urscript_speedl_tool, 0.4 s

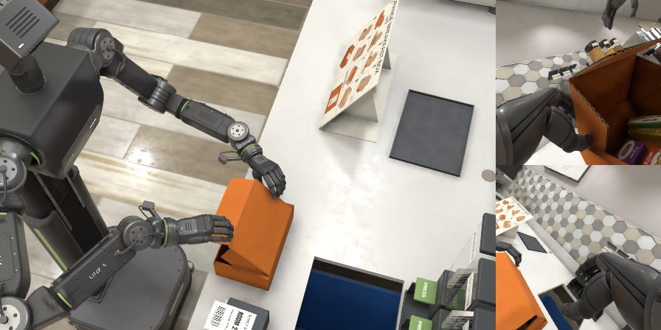R -110 1135 588, 47 87 16, 86 -49 13, 51, tips 13 7 104, 18 71 105, 4 71 105, -10 72 102, -23 73 92. L 19 1315 796, 29 65 -70, -47 73 49, 41, tips 12 -13 104, 17 -69 105, 3 -65 105, -11 -62 102, -23 -64 92. Base. Camera 2323, -3 83 56, 100 3 0

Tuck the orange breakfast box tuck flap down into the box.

speedl(in_tool([0.030, -0.001, 0.019, 0.04, -0.02, 0.01]), a=5) # right
rq_move(94) # right
set_thumb([0.000, 0.000, 0.000]) # right
set_index([0.000, 0.000, 0.000]) # right
set_middle([0.000, 0.000, 0.000]) # right
set_ring([0.000, 0.000, 0.000]) # right
set_little([0.000, 0.000, 0.000]) # right
speedl(in_tool([-0.004, 0.016, 0.021, -0.01, 0.00, 0.00]), a=5) # left
rq_move(128) # left
set_thumb([0.000, 0.000, 0.000]) # left
set_index([0.000, 0.000, 0.000]) # left
set_middle([0.000, 0.000, 0.000]) # left
set_ring([0.000, 0.000, 0.000]) # left
set_little([0.000, 0.000, 0.000]) # left
set_base([0.000, 0.000, 0.000])
